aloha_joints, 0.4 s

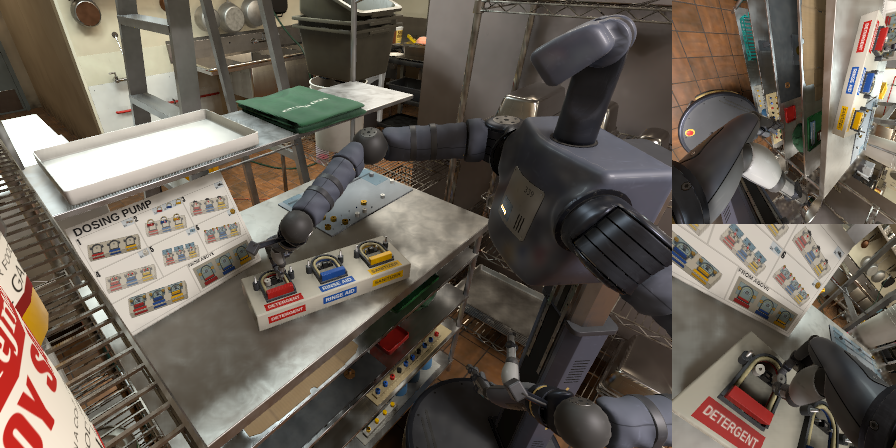R joints 87 12 -106 67 60 -91 118, 648 -129 95, -1 -1 -100, 51 -86 0, 4, tips 15 33 125, 16 59 126, 6 45 63, -10 42 56, -22 42 51. L joints -53 23 28 138 91 -79 61, 194 176 101, -13 -99 -5, -51 3 86, 96, tips 15 12 123, 21 -106 124, 4 -106 125, -13 -107 122, -28 -104 102. Torso joints 780. Base. Camera 531 671 771, -4 -83 -56, -100 6 -1
[-0.917, 0.406, 0.482, 2.407, 1.582, -1.372, 1.066, 1.00, 0.015, 0.012, 0.123, 0.021, -0.106, 0.124, 0.004, -0.106, 0.125, -0.013, -0.107, 0.122, -0.028, -0.104, 0.102, 1.514, 0.213, -1.850, 1.168, 1.054, -1.591, 2.062, 0.04, 0.015, 0.033, 0.125, 0.016, 0.059, 0.126, 0.006, 0.045, 0.063, -0.010, 0.042, 0.056, -0.022, 0.042, 0.051, 0.780, 0.000, 0.000, 0.000]

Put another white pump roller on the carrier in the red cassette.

[-0.917, 0.406, 0.481, 2.407, 1.581, -1.372, 1.067, 1.00, 0.015, 0.012, 0.123, 0.021, -0.106, 0.124, 0.004, -0.106, 0.125, -0.013, -0.107, 0.122, -0.028, -0.104, 0.102, 1.509, 0.209, -1.850, 1.161, 1.051, -1.587, 2.061, 0.00, 0.016, 0.044, 0.121, 0.018, 0.048, 0.123, 0.006, 0.045, 0.063, -0.011, 0.042, 0.056, -0.022, 0.042, 0.051, 0.780, 0.000, 0.000, 0.000]
